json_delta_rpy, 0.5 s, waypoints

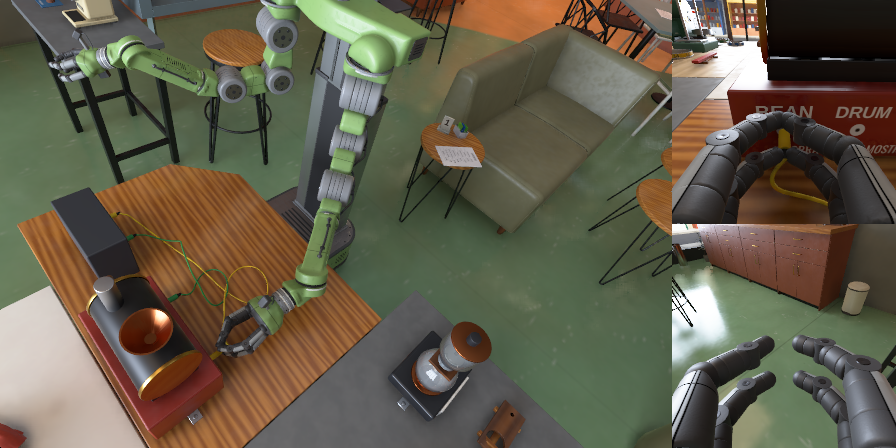R 660 -498 193, 65 -66 -37, -72 -70 0, 15, tips 18 -15 147, 18 15 146, -18 16 146, -18 -16 146. L 740 490 69, 98 -3 -20, -3 -100 0, 0, tips 18 3 146, 18 -5 148, -18 -7 145, -18 9 146. Base. Camera 892 785 942, -53 -36 -77, -72 67 19

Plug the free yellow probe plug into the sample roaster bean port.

{"right": {"position": {"x": 0.3, "y": -0.2, "z": -0.4}, "rotation": {"roll": 0.0, "pitch": 0.1, "yaw": 0.0}, "index": {"index_x": 0.0, "index_y": 0.6, "index_z": 0.5}, "middle": {"middle_x": 0.0, "middle_y": 0.8, "middle_z": 0.2}, "ring": {"ring_x": 0.0, "ring_y": 0.1, "ring_z": 0.0}}, "left": {"position": {"x": 15.2, "y": 0.0, "z": 1.3}, "rotation": {"roll": 0.0, "pitch": -0.2, "yaw": 0.1}, "thumb": {"thumb_x": 0.0, "thumb_y": -37.7, "thumb_z": -31.7}, "index": {"index_x": 0.0, "index_y": 53.1, "index_z": -55.0}, "middle": {"middle_x": 0.0, "middle_y": 48.9, "middle_z": -45.9}, "ring": {"ring_x": 0.0, "ring_y": -50.1, "ring_z": -47.0}}, "base": {"forward": -0.2, "left": 0.0, "turn_left": 0.0}}
